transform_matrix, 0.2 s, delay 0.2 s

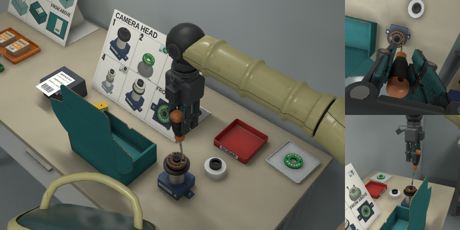R 597 180 1071, 0 0 -100, -22 -97 0, 31. Camera -58 -207 1832, 60 39 -70, 54 -84 1
matrix: 0.975 -0.224 -0.004 0.597 -0.224 -0.975 -0.004 0.180 -0.003 0.005 -1.000 1.071; gripper: 0.031

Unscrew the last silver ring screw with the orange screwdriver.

matrix: 0.414 -0.910 -0.008 0.598 -0.910 -0.414 -0.005 0.178 0.002 0.010 -1.000 1.071; gripper: 0.022
